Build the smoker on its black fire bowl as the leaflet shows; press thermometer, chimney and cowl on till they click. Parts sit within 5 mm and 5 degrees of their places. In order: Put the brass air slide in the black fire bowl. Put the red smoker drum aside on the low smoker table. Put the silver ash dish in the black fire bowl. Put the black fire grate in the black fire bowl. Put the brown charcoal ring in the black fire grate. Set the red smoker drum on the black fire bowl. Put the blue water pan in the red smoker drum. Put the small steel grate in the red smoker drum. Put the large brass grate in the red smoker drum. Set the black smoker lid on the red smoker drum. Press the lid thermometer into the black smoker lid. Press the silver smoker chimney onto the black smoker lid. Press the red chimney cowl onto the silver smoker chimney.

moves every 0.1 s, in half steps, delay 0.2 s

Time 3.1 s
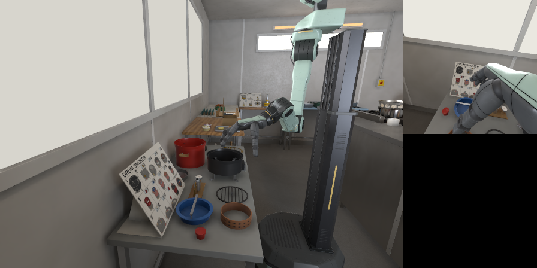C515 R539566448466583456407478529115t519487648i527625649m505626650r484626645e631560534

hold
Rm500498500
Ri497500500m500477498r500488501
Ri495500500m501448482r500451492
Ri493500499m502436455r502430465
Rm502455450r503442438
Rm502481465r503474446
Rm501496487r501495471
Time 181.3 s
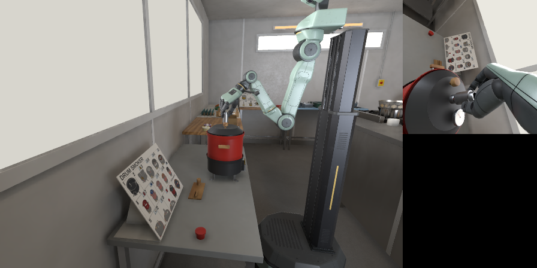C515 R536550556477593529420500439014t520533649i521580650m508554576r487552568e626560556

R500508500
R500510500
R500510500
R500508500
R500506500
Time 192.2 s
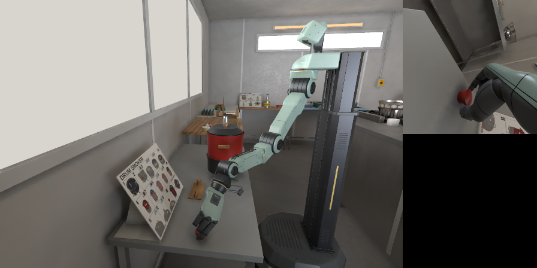C515 R499642419452587507486500401028t520523649i520588650m508552589r487548580e590578503

Rt501506499i501490498m500500499r500500499
R500502500t502515496i503480495m500500496r500500496
Rt502522494i504473492
Rt502523494i504476493m500500496r500500496
Rt502525493i504474492m500500496r500500497
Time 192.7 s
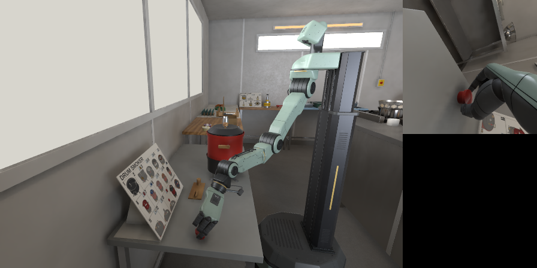C515 R499642419452587507486500401021t519527649i520583650m508552588r487548578e590578503

Rm500500496r500500497
Rm500500496r500501497
hold
Rt502524494m500500496r500501497
hold
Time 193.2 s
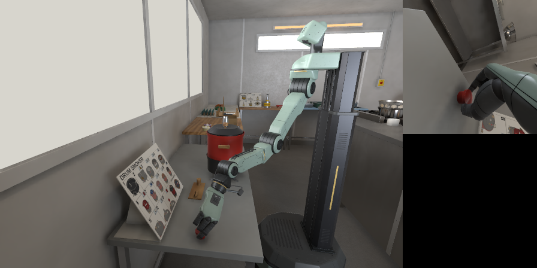C515 R499642419452587507486500401020t519528648i520583650m508552581r487549572e590578503

Rm500501497r500501497
hold
R500498502
R500486500m500501499r500501499
R500476500
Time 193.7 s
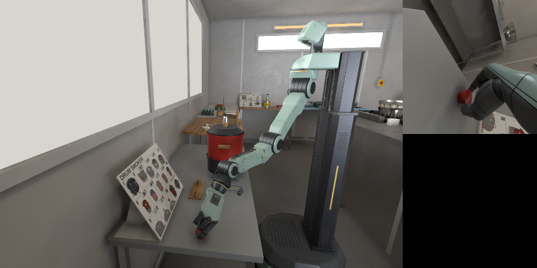C515 R499642419452587507486500401021t519528649i520583650m508553577r487550568e590578503

R500474500
R500482500
hold
hold
hold
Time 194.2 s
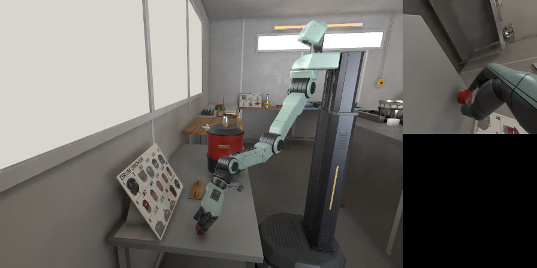C515 R500637419452587507486500401021t519528649i520583650m508554576r487551567e590579503

R500496500
R500490500e498490500
R500482502e498480500
R500472500e498470500
R500464500e500464500
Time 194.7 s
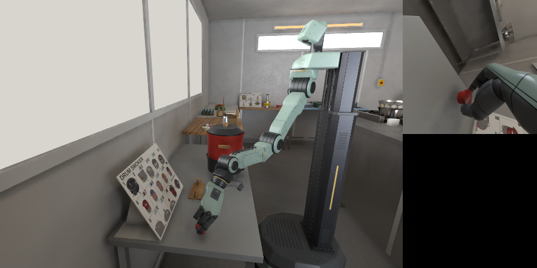C515 R499636419452587507486500401021t519528649i520583650m508554576r487551567e590578503

R500454500e500460500
R500448502e500460502
R500452502e500460502
R500456500e498458500
R500458500e498458500
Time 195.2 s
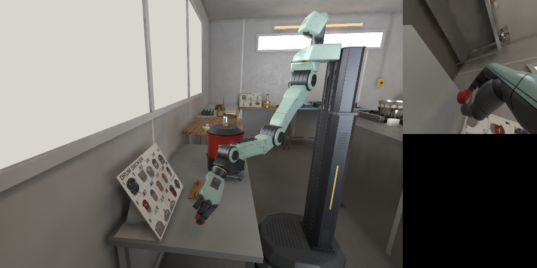C515 R499624419451587507486500401021t519528649i520583650m508554576r487551567e590568503

R500458500e500458500
R502458500e500458500
R502456500e500458500
R500458500e498458500
R500460500e498458500
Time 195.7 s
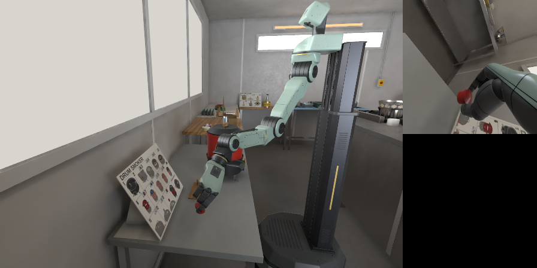C515 R500612419452587507486500401021t519528649i520583650m508554576r487551567e590557503

R500460500e498458500
R500458500e498458500
R500458500e498458500
R500458500e498458500
R500460502e500460500
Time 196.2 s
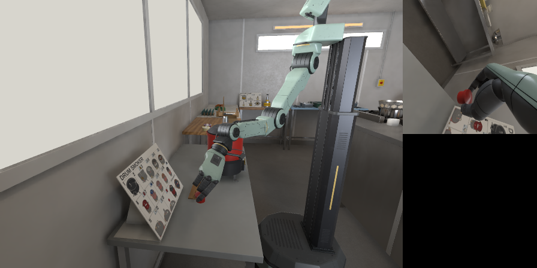C515 R499600419452587507486500401021t519528649i520583650m508554576r487551567e590545503

R500460502e500460502
R500460500e498458500
R500458500e498458500
R500458500e500458500
R500458500e500458500
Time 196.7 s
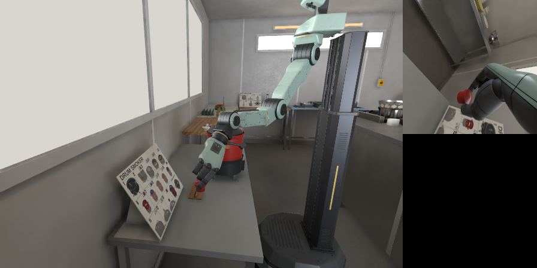C515 R499589419452587507486500401021t519528649i520583650m508554576r487551567e590534503

R500458500e500458500
R502458500e500458500
R502464500e500458500
R500470500e498458500
R500480502e498472500
